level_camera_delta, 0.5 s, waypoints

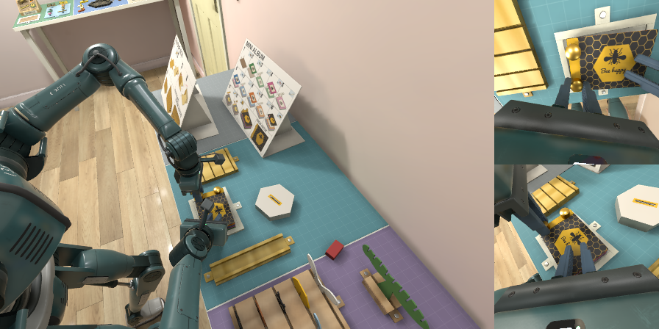R -140 661 382, 10 64 76, 99 0 -13, 15. L -195 661 466, 0 100 -1, 1 -1 -100, 22. Base. Camera 711, -5 75 66, 100 7 0

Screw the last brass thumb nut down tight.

R500505499499500500500 L501501501501618499493 B500500500
